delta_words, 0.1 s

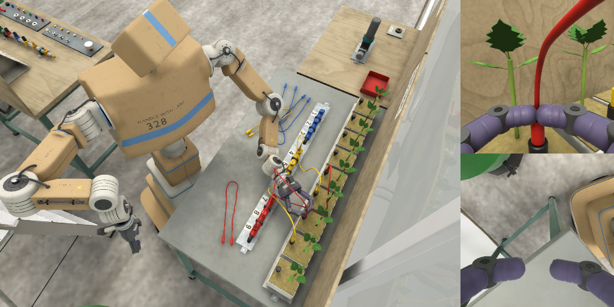R -311 1048 304, 4 100 -6, -25 7 97, 19, tips 0 -18 130, 0 18 130. L 285 1096 409, 48 -1 -88, -88 0 -48, 0, tips 0 7 130, 0 -8 132. Base. Camera 2083, 0 85 52, 100 0 0

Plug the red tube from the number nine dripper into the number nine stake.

R right 12 down 11 near 2 tipaway 1 cw 17 tipright 1i500500500 L down 1 away 1t500502497i500502494 B500500500
